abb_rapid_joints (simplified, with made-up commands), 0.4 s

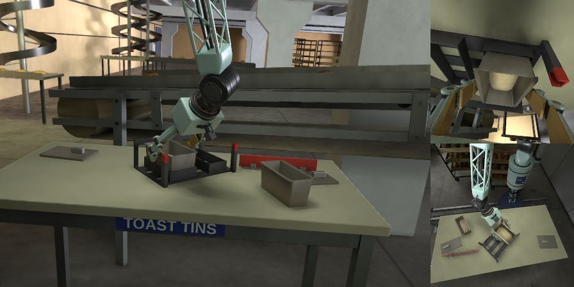R joints 39 51 106 -104 -43 33, 791 -331 75, 52 44 -73, -65 76 0, 119. Torso joints 224. Base. Camera -323 -491 423, 96 1 -27, 3 -100 6
MoveAbsJ [39.3,51.5,106.4,-103.5,-43.4,32.5], v10, fine, tool0;
g_MoveTo 119.2;
Set_torso [224.4];
Set_base [0.0,0.0,0.0];

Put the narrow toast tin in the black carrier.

MoveAbsJ [41.4,46.4,106.1,-110.1,-45.8,40.2], v200, fine, tool0;
g_MoveTo 119.3;
Set_base [0.1,0.0,0.0];
